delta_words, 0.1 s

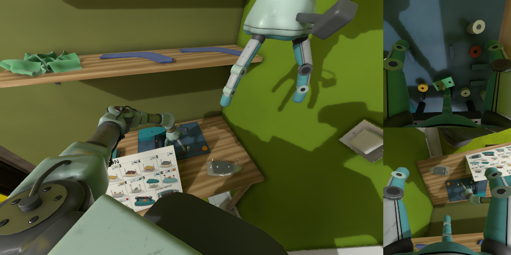R 131 127 251, 0 100 0, -91 0 42, 142, tips 0 -82 147, 71 41 147, -71 41 147. L -98 709 561, 18 98 3, 64 -9 -76, 142, tips 0 82 147, 71 -41 147, -72 -42 146. Base. Camera 746, 0 70 72, 100 0 0

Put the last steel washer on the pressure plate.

R right 0 L right 10 down 1 near 3 tipaway 0t500500500i500500500m502501501 B500500500
